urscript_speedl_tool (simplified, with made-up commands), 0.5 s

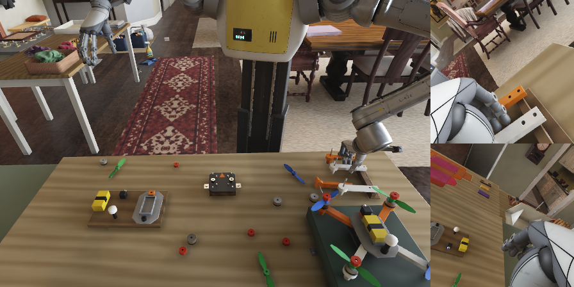R -394 282 911, 0 100 0, -37 0 -93, 104, tips 9 -10 133, 25 112 135, 7 113 135, -11 113 131. L 493 675 751, 0 100 0, -9 0 -100, 32, tips 15 -27 134, 25 -75 135, 7 -75 135, -11 -43 71. Base. Camera 1532, -2 59 80, 100 3 0

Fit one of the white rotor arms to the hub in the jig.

right: speedl(in_tool([0.000, 0.000, 0.000, 0.00, 0.00, 0.00]), a=5)
right: rq_move(0)
right: set_thumb([0.000, 0.000, 0.000])
right: set_index([0.000, 0.000, 0.000])
right: set_middle([0.000, 0.000, 0.000])
right: set_ring([0.000, 0.000, 0.000])
left: speedl(in_tool([0.000, 0.000, 0.001, 0.00, 0.00, 0.00]), a=5)
left: rq_move(207)
left: set_thumb([0.002, -0.014, 0.001])
left: set_index([0.000, 0.012, 0.000])
left: set_middle([0.000, 0.013, 0.000])
left: set_ring([0.000, 0.000, 0.000])
set_base([0.000, 0.000, 0.000])
